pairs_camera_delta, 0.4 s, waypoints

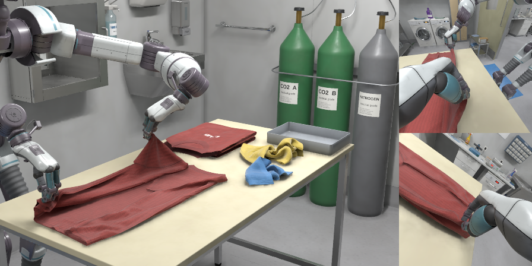R -465 188 1729, 0 96 29, 81 17 -57, 0, tips 22 54 151, 30 72 154, 5 68 153. L -188 0 2078, -40 74 54, 57 -26 78, 0, tips 20 -49 153, 26 -61 154, 5 -62 155. Base. Camera 764, 0 -96 -29

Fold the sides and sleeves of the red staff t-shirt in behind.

R: position x=-1 y=+1 z=+0 rotation rx=+0.3 ry=-0.8 rz=-0.1 thumb thumb_x=+2 thumb_y=+17 thumb_z=-8 index index_x=-1 index_y=-17 index_z=-7 middle middle_x=+1 middle_y=-5 middle_z=-2 | L: position x=-2 y=-1 z=+2 rotation rx=+0.0 ry=-0.1 rz=+0.2 grip=+1 thumb thumb_x=+5 thumb_y=-27 thumb_z=-11 index index_x=+3 index_y=+17 index_z=-7 middle middle_x=+2 middle_y=+11 middle_z=-5
